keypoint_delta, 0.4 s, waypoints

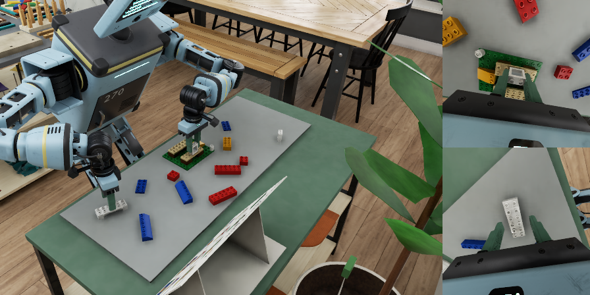R -319 880 880, -1 100 0, -53 0 85, 55. L -69 865 1157, 0 100 0, -61 0 -79, 31. Base. Camera 938, 2 60 80, 100 -4 0

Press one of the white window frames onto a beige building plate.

R501501499500500500500500500 L501512499517500526480500478 B500500500
